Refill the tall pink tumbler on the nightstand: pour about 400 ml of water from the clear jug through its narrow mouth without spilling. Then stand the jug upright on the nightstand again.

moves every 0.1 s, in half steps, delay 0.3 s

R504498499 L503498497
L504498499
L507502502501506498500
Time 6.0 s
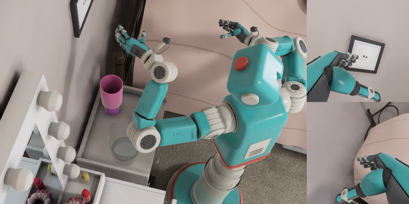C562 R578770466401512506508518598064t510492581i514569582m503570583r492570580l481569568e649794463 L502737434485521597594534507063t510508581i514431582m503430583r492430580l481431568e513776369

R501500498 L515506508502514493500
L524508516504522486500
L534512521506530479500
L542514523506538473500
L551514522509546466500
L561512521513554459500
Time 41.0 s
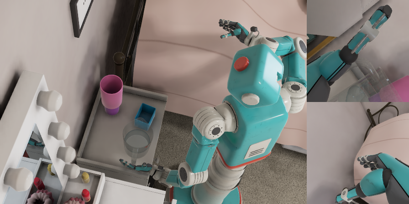C562 R578770466401512506508518598064t510492581i514569582m503570583r492570580l481569568e649794463 L508873391455470584589484542061t581487527i515418576m503414578r490416574l478424562e558835362

L500498500l496502501
Ll495503501
Ll498500500
Ll502498500
Li499504503m500506503r501504502l504498499
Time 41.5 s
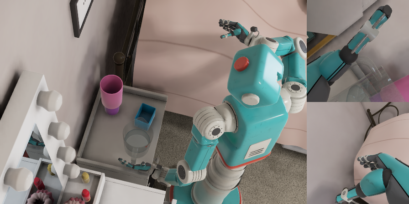C562 R578770466401512506508518598064t510492581i514569582m503570583r492570580l481569568e649794463 L507873392454470584589484542061t581487527i515418576m503414578r490416574l476426563e558836363

Li498515507m500517505r502515506l504499500
Li499517507m499523506r502519507l503500500
Li500524506m499525503r501524505l501498498
Li501523503m499521502r499524502l498499498
Li500524499m500523495r499524498l496500499
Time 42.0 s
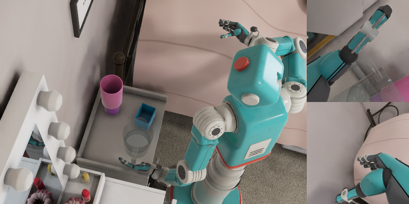C562 R578770466401512506508518598064t510492581i514569582m503570583r492570580l481569568e649794463 L507873392454470584589484542051t581487527i514427580m503425582r491425579l478425563e558836363

Li499524496m501522493r501523495l498500500
Li498522492m501521490r502521491l501500501
Li498519490m501518487r503519489
Li498518487m501515485r503516486
Li497515485m501512484r501514484
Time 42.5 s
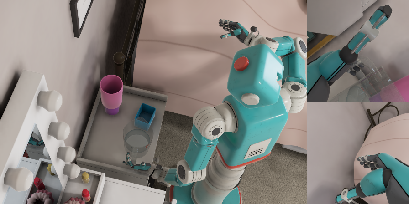C562 R578770466401512506508518598064t510492581i514569582m503570583r492570580l481569568e649794463 L507873392454470584589484542015t581487527i514463582m503462579r491462579l476424562e558836363

Li493509487m500507486r499511483l501500500
Li496501493m500502489r500505487
L502500499i498498498m500499492r501500492
Lm500498493r501497495
Lm500497494r500496495
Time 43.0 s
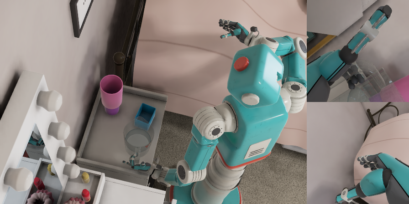C562 R578770466401512506508518598064t510492581i514569582m503570583r492570580l481569568e649794463 L507873392455470584589484542000t581487527i509486563m504482557r494486556l478424562e558836363

Lm500496494r500496495
Lm500496494r500496495
Lm500496494r500496495
Lm500496494r499496495
Lm500496494r499496495
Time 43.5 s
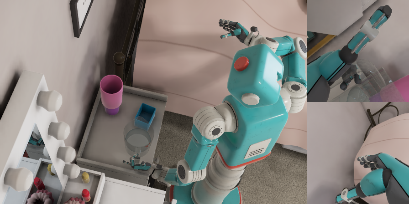C562 R578770466401512506508518598064t510492581i514569582m503570583r492570580l481569568e649794463 L507873393454470584589484543000t581487527i508484562m504478547r494482546l478424562e558836363

Li498500498m500496494r498496496
Li498500497m500496495r499495496
L501496498m500495495r499495496l499501500
L501494498r500495496l497501501
L501490498m500495496l495501500
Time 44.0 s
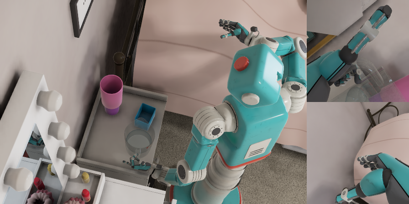C562 R578770466401512506508518598064t510492581i514569582m503570583r492570580l481569568e649794463 L507873393454470584589484543000t581487527i507484561m504475543r493476539l478424562e558836363

L500486500
L500482500
L502478499
L502474499m501498498r501501500l503498498
L502472499m501497497r502501500l506496496
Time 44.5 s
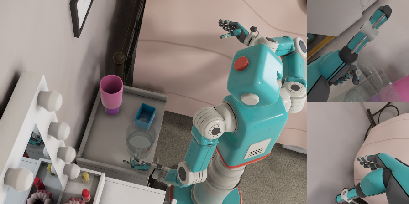C562 R578770466401512506508518598064t510492581i514569582m503570583r492570580l481569568e649794463 L507872392455471584589484543000t581487527i506484560m503475543r493474539l474427564e559834360

L500468500m502496496r502501499l505493493
L500468500
L502474501m502496494r501498496l500494493
L502480501r501497495l497495494
L502486499
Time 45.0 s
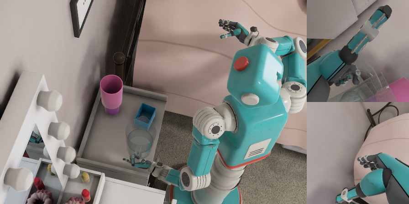C562 R578770466401512506508518598064t510492581i514569582m503570583r492570580l481569568e649794463 L507865392455471584589485543000t581487527i506484560m504476545r494476540l479423561e561831353

hold
Lm499495496r499498499
L502496499r498497499l499499498
Lm499495496r498497498
Lr499496496l499498498
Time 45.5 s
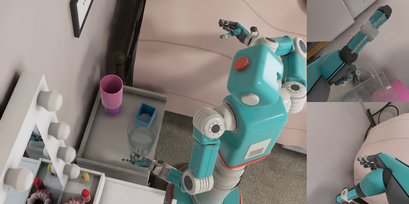C562 R578770466401512506508518598064t510492581i514569582m503570583r492570580l481569568e649794463 L507862393455471584589485543000t581487527i506484560m504476544r494476539l477418556e562830352

Li499501499m501496494r500496495
L502494499m503497493r502496494
L500490500
L498482501502500499500
L498476501m500495497r501500500l499499499
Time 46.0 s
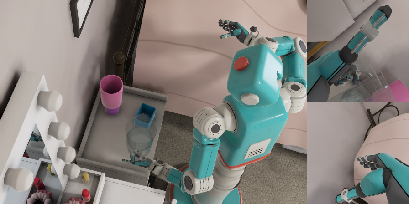C562 R578770466401512506508518598064t510492581i514569582m503570583r492570580l481569568e649794463 L507862393455471584589485543000t581487527i506484560m502475545r492475540l476417554e562830351

L494470500500502500500m500494497l498499498
L488464502498502501500m500494497r500499499l498499497
L482458503494504502500r500498497
L476454505492504502500m501496495r500497496
L471448509490506503500m502496494r501496495
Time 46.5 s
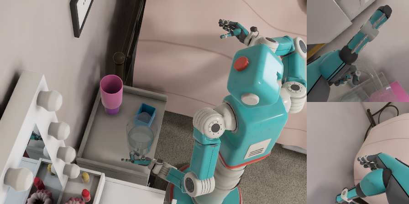C562 R578770466401512506508518598064t510492581i514569582m503570583r492570580l481569568e649794463 L506857393456472585590486542000t581487527i506484560m503475545r494476540l474416552e562827348

L464444511488506502500
L458442515484506503500
L457442515482508503500m500497497r500500499l499499498
L457444517483508505500m499495495l498498497
L456446520483508505500r499499498
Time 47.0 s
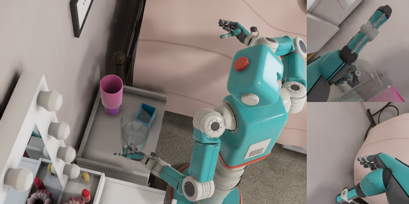C562 R578770466401512506508518598064t510492581i514569582m503570583r492570580l481569568e649794463 L498845395460481590592493539000t581487527i506484560m504475545r494475539l474416552e559821343

L456448522482508503500m500496494r499498496l498498497
L457452523482508503500m502496494r500497495e469498507
L459454523482508503500m503496494r501496495
L459456525482508503500e465504517
L461460524485508505500e453490512
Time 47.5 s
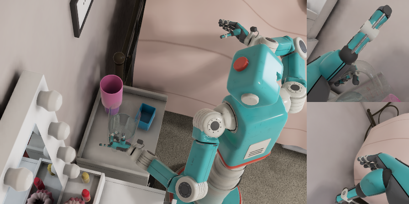C562 R578770466401512506508518598064t510492581i514569582m503570583r492570580l481569568e649794463 L486832401468496594594504533000t581487527i506484560m502476545r492476540l472414549e552819343

L464464526485506505500e437462500
L468468524486506502500m499497498r500499500e430442498
L472472525486506502500m499495497l498499497
L477474526488504502500m499494497l497499496
L478478525488504502500r501499498
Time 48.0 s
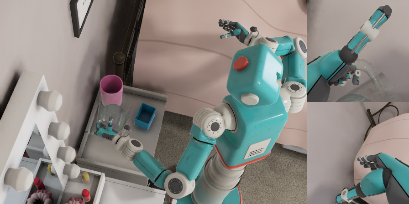C562 R578770466401512506508518598064t510492581i514569582m503570583r492570580l481569568e649794463 L476823408474509596596513525000t581487527i506484560m504476544r493475539l471414549e540813344

L481480527490504501500m501495496r501498496l498499496
L485482526490504501500m502496495r502497495
L489484524492504500500e470480519
L490488524492504500500
L494492523494502502500m500497496r499500499l499499497
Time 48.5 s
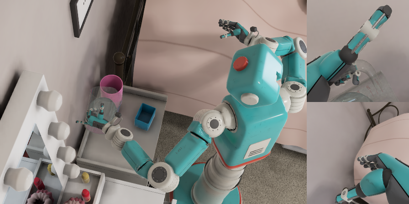C562 R578770466401512506508518598064t510492581i514569582m503570583r492570580l481569568e650794463 L469818415478520596597517518000t581487527i506484560m503475545r493475540l468414547e528802347

L498494520496500501500m500496495r498499498
L503496516498500499500r497499498l499499497
L503498511m501496494r498498496l499499497
L504498507r499497496l498499496
L505498503500500500500m502496494r501497496l498499496
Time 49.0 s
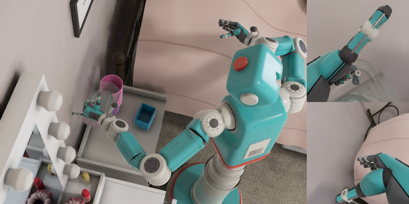C562 R578770466401512506508518598064t510492581i514569582m503570583r492570580l481569568e650794463 L467817422480525595597520515000t581487527i506484560m503475544r493476540l467413546e523799351

hold
hold
hold
hold
hold
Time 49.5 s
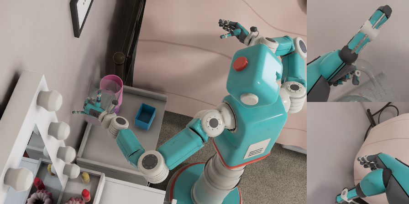C562 R578770466401512506508518598064t510492581i514569582m503570583r492570580l481569568e650794463 L468817423480526595597520515000t581487527i506484560m504476543r492475539l465412542e523798352

L504494499
hold
Lm500497499r501500500
L504496499m499495498r502500500
Lm499494498r503499500
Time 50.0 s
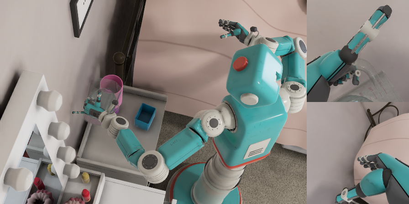C562 R578770466401512506508518598064t510492581i514569582m503570583r492570580l481569568e650794463 L468817423480526595597520515000t581487527i506484560m504476543r493475539l465412541e523798352

Lr503498498
Lm501495496r502498497l499500498
Lm502496495r500497495l498500496
hold
hold
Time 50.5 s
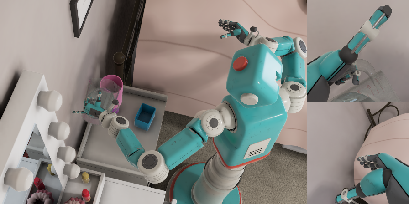C562 R578770466401512506508518598064t510492581i514569582m503570583r492570580l481569568e650794463 L468817424480526595597520515000t581487527i506484560m503474545r495475541l465412541e523798352

hold
hold
hold
hold
hold
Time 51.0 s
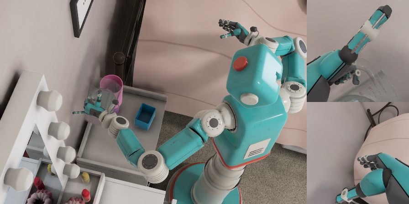C562 R578770466401512506508518598064t510492581i514569582m503570583r492570580l481569568e650794463 L468817424480526595597520515000t581487527i506484560m504475544r494475539l463412540e523798352

hold
hold
hold
hold
hold
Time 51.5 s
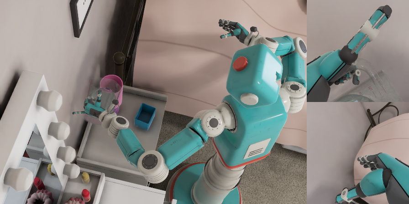C562 R578770466401512506508518598064t510492581i514569582m503570583r492570580l481569568e650794463 L468817424480526595597520515000t581487527i506484560m504475544r494475539l463412539e523798352

hold
hold
hold
hold
hold
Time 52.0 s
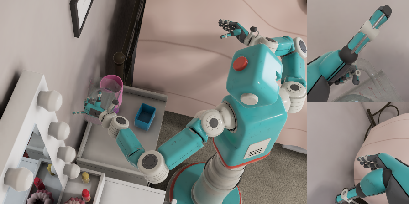C562 R578770466401512506508518598064t510492581i514569582m503570583r492570580l481569568e650794463 L468817424480526595597520515000t581487527i506484560m504475544r494475539l463412538e523798352

hold
hold
hold
hold
hold
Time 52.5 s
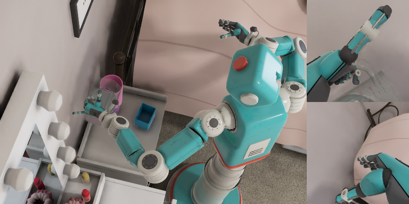C562 R578770466401512506508518598064t510492581i514569582m503570583r492570580l481569568e650794463 L468817424480526595597520515000t581487527i506484560m504475544r494475539l463412538e523798352

hold
hold
hold
hold
hold
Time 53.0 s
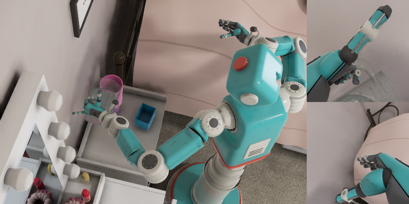C562 R578770466401512506508518598064t510492581i514569582m503570583r492570580l481569568e650794463 L468817424480526595597520515000t581487527i506484560m504475544r494475539l463412538e523798352

hold
hold
hold
hold
hold
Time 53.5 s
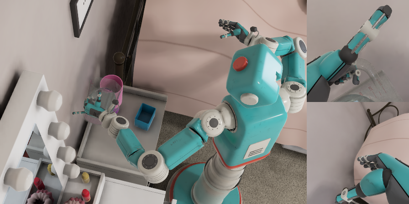C562 R578770466401512506508518598064t510492581i514569582m503570583r492570580l481569568e650794463 L468817424480526595597520515000t581487527i506484560m504475544r494475539l463412538e523798352

hold
hold
hold
hold
hold
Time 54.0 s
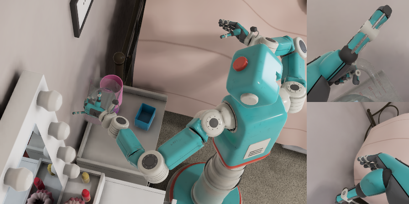C562 R578770466401512506508518598064t510492581i514569582m503570583r492570580l481569568e650794463 L468817424480526595597520515000t581487527i506484560m504475544r494475539l463412538e523798352

hold
hold
hold
hold
hold
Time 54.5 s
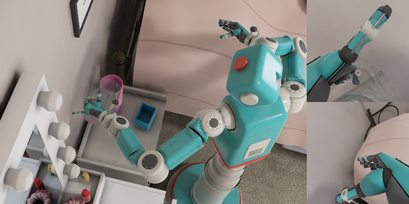C562 R578770466401512506508518598064t510492581i514569582m503570583r492570580l481569568e650794463 L468817424480526595597520515000t581487527i506484560m504475544r494475539l463412538e523798352

hold
hold
hold
hold
hold
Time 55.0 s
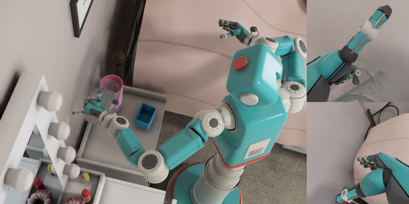C562 R578770466401512506508518598064t510492581i514569582m503570583r492570580l481569568e650794463 L468817424480526595597520515000t581487527i506484560m504475544r494475539l463412538e523798352

hold
hold
hold
hold
L503496497
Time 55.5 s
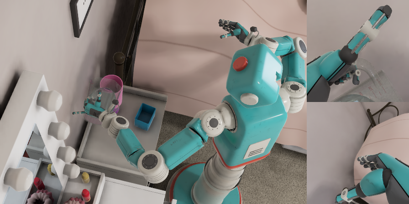C562 R578770466401512506508518598064t510492581i514569582m503570583r492570580l481569568e650794463 L468817424480526595597520515000t581487527i506484560m504475544r494475539l463412538e523798352

L505496496
L507496496499496498500e501504502
L508496493499494498500
L512496492500490500500
L515498493500490500500
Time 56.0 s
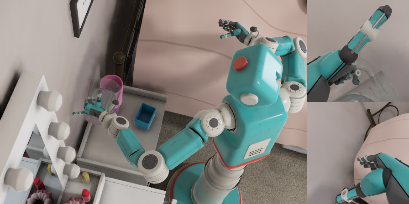C562 R578770466401512506508518598064t510492581i514569582m503570583r492570580l481569568e650794463 L468817423480526594597520515000t581487527i506484560m504475544r494475539l463412538e523799352

L517496493500488500500e503504497
L520496490498484501500
L522498489498482501500e506512498
L524500489498480501500e508516498
L526498490500480500500e508520500
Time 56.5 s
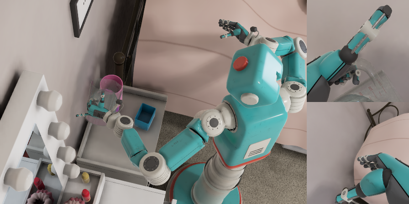C562 R578770466401512506508518598064t510492581i514569582m503570583r492570580l481569568e650794463 L471817422471526592595521524000t581487527i506484560m504475544r494475539l463412538e525799350

L526498490500480500500e507522504
L527498492500478500500e506524506
L527498494500478500500e501520510
L525498494500480500500
L524498495498482501500
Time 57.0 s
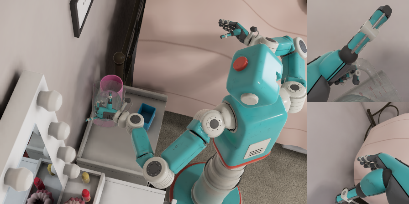C562 R578770466401512506508518598064t510492581i514569582m503570583r492570580l481569568e650794463 L476818419454527585588522541000t581487527i506484560m504475544r494475539l463412538e528805349

L522496497498484501500
L522496497500484500500
L518496497502486499500
L516498497500488500500
L514498498500492500500
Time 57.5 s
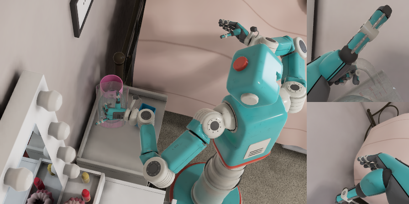C562 R578770466401512506508518598064t510492581i514569582m503570583r492570580l481569568e649794463 L481818418440527575580524555000t581487527i506484560m504475544r494475539l463412538e527808352

L510496499500494500500
L508496498
L506496498502496499500
hold
hold
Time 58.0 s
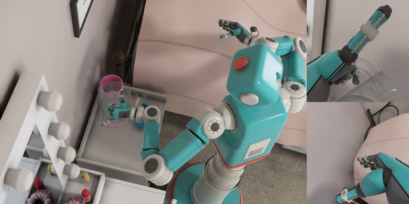C562 R578770466401512506508518598064t510492581i514569582m503570583r492570580l481569568e649794463 L484818418434527570575524562000t581487527i506484560m504475544r494475539l463412538e526809354

hold
hold
hold
hold
hold
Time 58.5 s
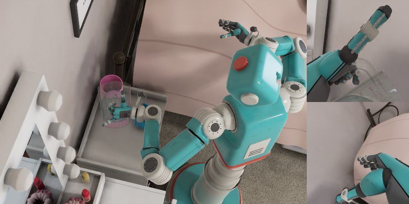C562 R578770466401512506508518598064t510492581i514569582m503570583r492570580l481569568e649794463 L484818418433527569574524563000t581487527i506484560m504475544r494475539l463412538e526809354

hold
hold
hold
hold
hold
